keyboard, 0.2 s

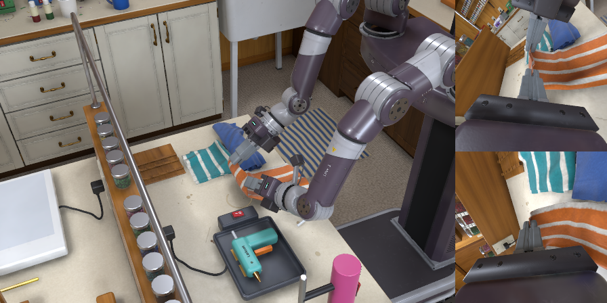R -17 888 1020, -73 62 -29, 57 78 24, 3. L 21 890 929, -61 35 71, 65 74 20, 3. Base. Camera 1780, -3 64 77, 100 4 0

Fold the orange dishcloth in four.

R> a7 s2 x3 L> a7 s3 z2
